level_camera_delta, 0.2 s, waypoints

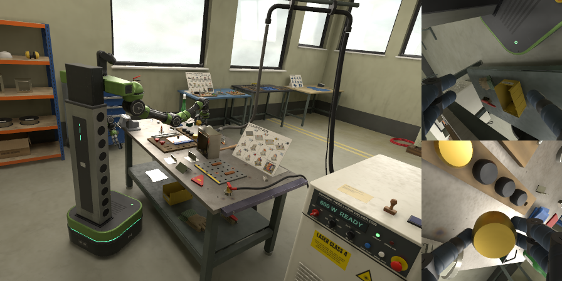R -37 726 2291, -38 83 41, -87 -47 15, 44, tips 0 -29 145, 12 31 146, -12 32 146. L -701 914 2024, 46 69 -56, -3 64 76, 89, tips 0 54 145, 12 -53 147, -12 -53 147. Base. Camera 1617, 4 36 93, 100 -10 0

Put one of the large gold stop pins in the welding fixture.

R600476423511569534485t500532486i500472491m500472491 L500500501500500500501t500500500i500500500m500500500 B500500500
